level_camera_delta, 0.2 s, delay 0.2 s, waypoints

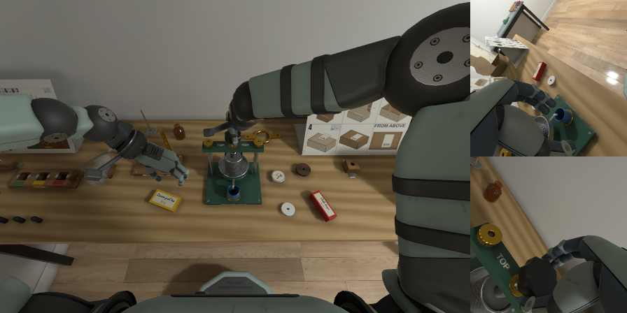R -5 450 406, 1 100 -1, -17 1 99, 48, tips 13 9 104, 20 69 105, 5 69 105, -8 35 48. L -168 446 249, 0 100 0, -100 0 10, 46, tips 12 -10 104, 20 -68 105, 5 -69 105, -8 -34 55. Base. Head 0 54. Camera 696, 0 81 59, 100 0 0

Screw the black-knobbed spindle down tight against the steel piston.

R499500500501551500484t500514498i499492499m500493499r500500500 L500500500501500500499t500500500i500500500m500501500r500500500 B500500500 E500499
